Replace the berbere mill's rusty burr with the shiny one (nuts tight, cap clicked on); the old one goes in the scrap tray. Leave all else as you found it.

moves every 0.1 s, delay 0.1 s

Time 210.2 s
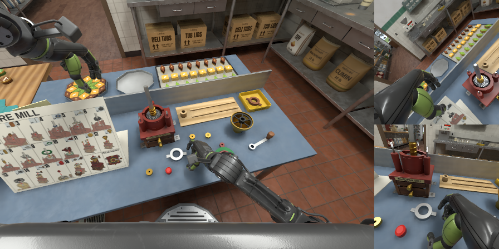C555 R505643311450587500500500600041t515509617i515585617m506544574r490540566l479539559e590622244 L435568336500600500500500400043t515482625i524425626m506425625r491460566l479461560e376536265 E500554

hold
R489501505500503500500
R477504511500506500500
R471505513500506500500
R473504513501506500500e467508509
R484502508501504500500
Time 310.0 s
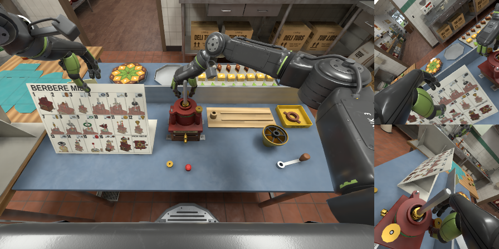C555 R501606362500600500400500508030t514524624i524569625m506569625r490540566l478539560e579551311 L435567335500600500500500400043t515482625i524425626m506425625r491460566l479461560e376535264 E500554

R502500511t501501500
Rt499500500
hold
hold
hold
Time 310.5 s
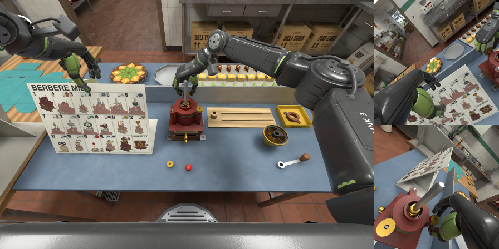C555 R502606365500600500400500508028t515525624i524569625m506569625r490540566l478539560e578552311 L435567336500600500500500400043t515482625i524425626m506425625r491460566l479461560e376535264 E500554

hold
Rt500493500i500507500m500507500 L515508493500498500500
R501498499 L531517487500497500500
R502488499 L538523483500496500500
R503476499500501500500 L539527481500494500500e516493528
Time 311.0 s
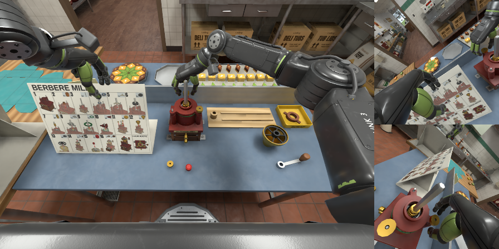C555 R503605365500600500400500508040t515519624i524575625m506574625r490540566l478539560e579552312 L443572332500600500504500400043t515482625i524425626m506425625r491460566l479461560e378535267 E500554

R508469497500504500500 L538530480500493500500e519493532
R516468494500508500500 L536531480500493500500
R527478490500513500500 L534533480499493500500
R534486487500517500500 L533534481499493500500
R536493486500518501500 L531536482500492501500
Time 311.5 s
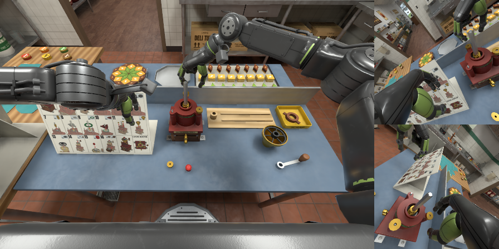C555 R511593362500600500403500524042t515518624i524576625m506575625r490540566l478539560e587545309 L463591322500600500516500401043t515482625i524425626m506425625r491460566l479461560e389534285 E500554

R534495486500518501500e535488479 L529538482500492501500e540516539
R532497487500519500500e531487479 L527539482500493500500e542521534
R529497488500519500500e527490480 L524540482500493500500e542526529
R527498487499519500500e524491480 L522541483500492500500
R527499487499519500500e522493480 L520543484500493500500
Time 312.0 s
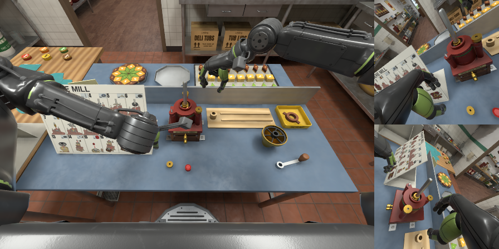C555 R528591356500600500417499556042t515518624i524576625m506575625r490540566l478539560e606538297 L477612313500600500530500405043t515482625i524425626m506425625r491460566l479461560e411544305 E500554

R527498487500519500500e520494480 L518544484500494500500
R527499487500519500500e518494480 L516544485500494500500
R526499487500518500500 L511543488501495500500
R525499487499518500500 L507539491501496500500
R525500486499519500500 L503523495
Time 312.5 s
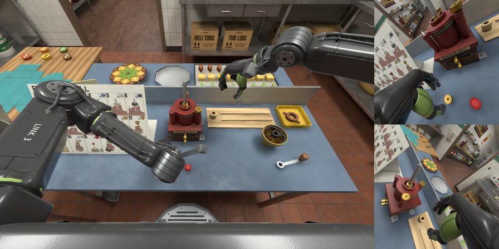C555 R543591349499600501442499582042t515518624i524576625m506575625r490540566l478539560e617535285 L486636306499600500540501409043t515482625i524425626m506425625r491460566l479461560e429565311 E500554

R526500485500519499500 L500507498500499499500
R527500484500519499500
R527501484499519500500
R529502482499519500500
R530502480500518499500
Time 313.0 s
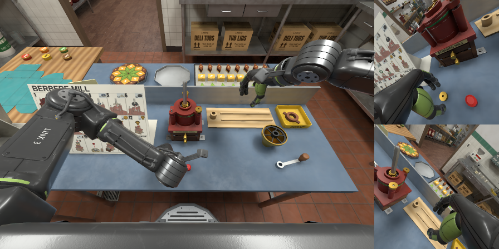C555 R558592341499600500475500597042t515518624i524576625m506575625r490540566l478539560e626537274 L486640306500600500542500409043t515482625i524425626m506425625r491460566l479461560e431570310 E500554

R531502477500517499500
R529502476499516500500
R518500484499510500500
hold
hold
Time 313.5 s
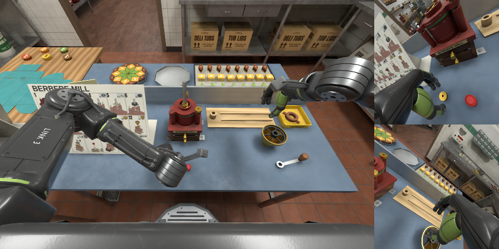C554 R572593332499600500501500600042t515518624i524576625m506575625r490540566l478539560e633541260 L486640306500600500542500409043t515482625i524425626m506425625r491460566l479461560e430570310 E500554

hold
hold
hold
R499499498 L499498498
R498499499 L498499498
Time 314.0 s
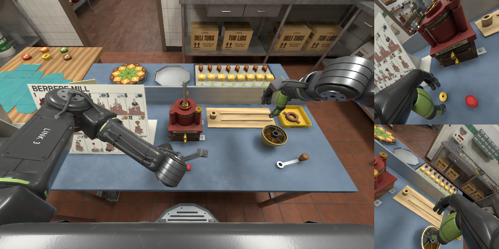C555 R572593332500600500501500600042t515518624i524576625m506575625r490540566l478539560e633541260 L486640306500600500542500409043t515482625i524425626m506425625r491460566l479461560e430570310 E500554

L498499499
hold
hold
hold
L498509501t500494500i499506500m500505500e501501500
L498518503
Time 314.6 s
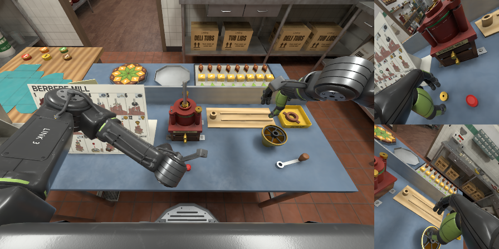C555 R572593332500600500501500600042t515518624i524576625m506575625r490540566l478539560e633541260 L486640306500600500542500409043t515482625i524425626m506425625r491460566l479461560e430570310 E500554

L498519502t500494500i500506500m500505500
L498516500t500494500i500506500m500505500
L499509499500501500500t500494500i500506500m500505500
L500503499t500494500i500506500m500505500
L499500499500500500500t500494500i500507500m500505500
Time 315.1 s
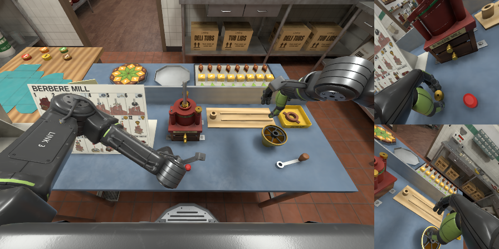C555 R572593332500600500501500600042t515518624i524576625m506575625r490540566l478539560e633541260 L485649307500600500542500409025t515473625i524434626m506432625r491460566l479461560e430573309 E500554

L499499499t500499499i500502499m500505500
Lt500495499i500503499m500501500
Lt501489497i499505498m500503498r499500499l500499498
Lt502483495i499507498m500504497r500500497l501500497
Lt502483495i498508498m500506497
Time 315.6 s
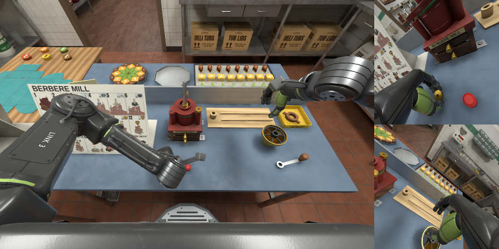C555 R572593332500600500501500600042t515518624i524576625m506575625r490540566l478539560e633541260 L485649307500600500542500409020t515472625i524437626m506435626r490460566l479461559e430573309 E500554

L499498499i498509497r500500497l501499497
L499492499m500507498r500500497l501500497
L499484500
L499477500r500500497l500500498e499485504
L499470500
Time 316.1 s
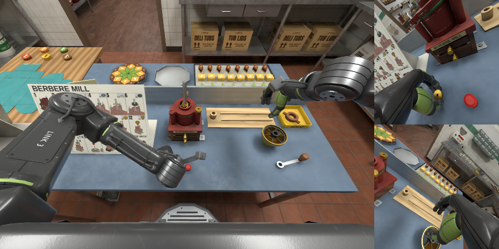C555 R572593332500600500501500600042t515518624i524576625m506575625r490540566l478539560e633541260 L485646307500600500542500409019t515470624i524437626m506435625r491460561l479461555e430572309 E500554

L500461505500501500500r500499497l500500498
L500455510
L501454515500501500500l500499498e494465503
L501455519500502500500r499499499e496452503
L501457524500502500500e492452500
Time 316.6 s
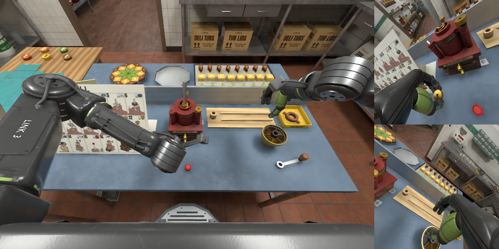C555 R572593332500600500501500600042t515518624i524576625m506575625r490540566l478539560e633541261 L486625311500600500540500408019t515470624i524437626m506435625r491459557l479460552e427558311 E500554

R499499498 L502458526500502500500e491465496
Re500498500 L502460529500502500500m500507497r500499499l500499499e491472494
L501462529500502500500e491476494
L502461532501502500500
L502465534500502500500
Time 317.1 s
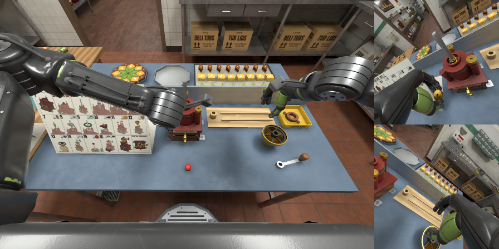C555 R571593332500600500501500600042t515518624i524576625m506575625r490540566l478539560e632540260 L487603326500600500537500407019t515470624i524437626m506435625r490458556l478459551e422538310 E500554

L503473537500502500500
L503483536
L501502522501501499500
L499518507e501509502
L498516499
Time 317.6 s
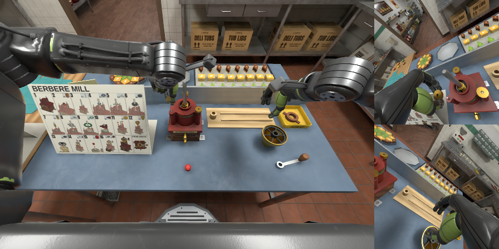C555 R571593332500600500501500600042t515518624i524576625m506575625r490540566l478539560e632540260 L489592343500600499534499406019t515470624i524437626m506435625r490458556l478458551e422534309 E500554

L499505498
R499498499
hold
L499500498
L499503498
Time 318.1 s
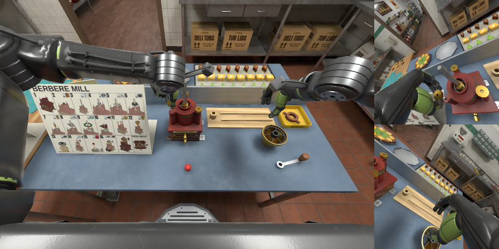C555 R571593332500600500501500600042t515518624i524576625m506575625r490540566l478539560e633540260 L489597344500600500534500406019t515470624i524437626m506435625r490458556l478458551e422536309 E500554

L498506499
L499507499
L499507499
L499507499
L499507499
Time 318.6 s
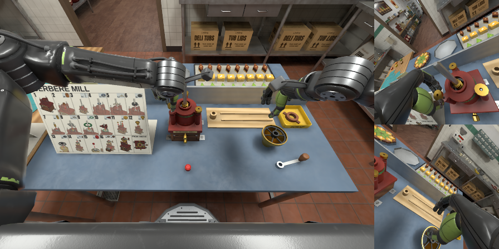C555 R571593332500600500501500600042t515518624i524576625m506575625r490540566l478539560e633540260 L489600344500600500534500406019t515470624i524437626m506435625r490458556l478458551e422538309 E500554

L499505499
L498502499
L498500499
L498500499
L499500498
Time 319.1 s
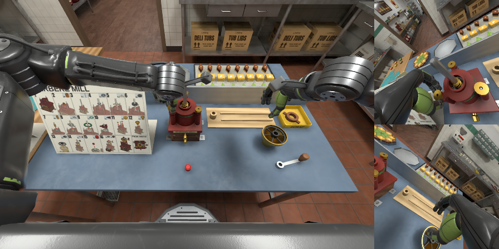C555 R571593332500600500501500600042t515518624i524576625m506575625r490540566l478539560e632540260 L489603344500600500534500406019t515470624i524437626m506435625r490458556l478458551e422539310 E500554

hold
hold
L500499498
hold
L500499499
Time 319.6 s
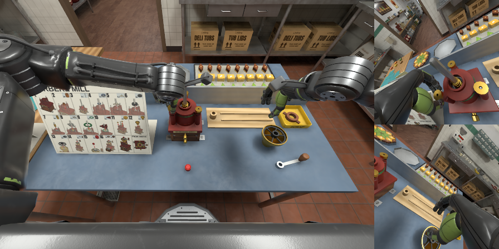C555 R571593332500600500501500600042t515518624i524576625m506575625r490540566l478539560e633540260 L489603343500600500534500406019t515470624i524437626m506435625r490458556l478458551e422539310 E500554

L499501499
L499502499
hold
hold
hold
L498500499
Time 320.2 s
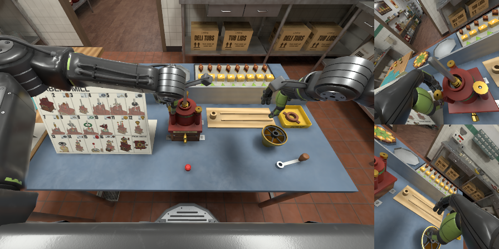C555 R571593332500600500501500600042t515518624i524576625m506575625r490540566l478539560e633540260 L489604344500600500534500406019t515470624i524437626m506435625r490458556l478458551e423540310 E500554

hold
L498501499
L499501499
hold
hold
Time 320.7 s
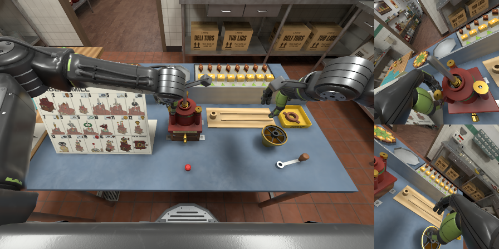C555 R571593332500600500501500600042t515518624i524576625m506575625r490540566l478539560e632540260 L489605344500600500534500406019t515470624i524437625m506436625r490458556l478458551e422540310 E500554

hold
hold
L498500499
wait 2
L497499499t501489497i499507498m500505498r500499500
L499498499t500496499i500502499m500502499
L509499503t500501500i500499500m500499500r500501500
L517499508t500503500i500497500m500497500r500501500e519498506
L502498510t501504500i500494500m500496500
L479498506m500497500r500500501l500500501
L469499491m500499500r500500503l500500502
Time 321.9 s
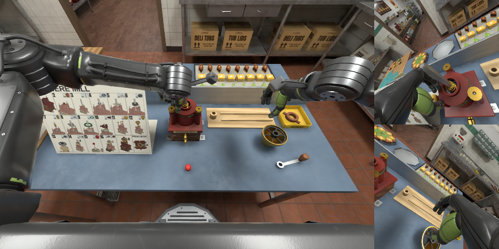C555 R571593332500600500501500600042t515518624i524576625m506575625r490540566l478539560e632540260 L492605347500600500534500406025t515473625i524434625m506433625r490458556l478458551e425540311 E500554

L473499478
L496499480t493494498
L522499489t498498499r500500502l500500502e523499509
L531500506t500499500r500500503l501502503e531498511
L526500519r499500503l501502503
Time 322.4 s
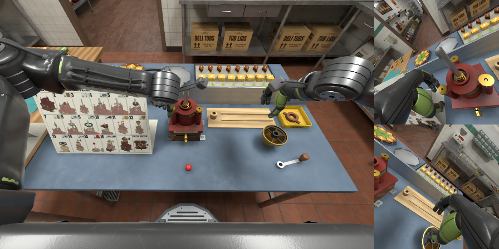C555 R572593332500600500501500600042t515518624i524576625m506575625r490540566l478539560e634540261 L488604341500600500534500406031t514475624i524427626m506432625r490458559l478459553e422540310 E500554

L503499517i500504500r500500502l501502503
L477498508i500501500m500501500r500500502
L467498492r500500502l500500502
L473499479r500500502l500500502
L497500480t494493499
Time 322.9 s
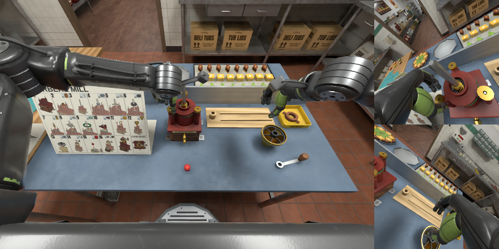C555 R571593332499600500501500600042t515518624i524576625m506575625r490540566l478539560e632540260 L485604345500600500534500406034t520481625i524432625m506431625r490459563l479461557e418540309 E500554

L522500489t499498499r500501501e524498509
L531500507r500501501l500500501
L526499519
L503499517
L477499508r500500501
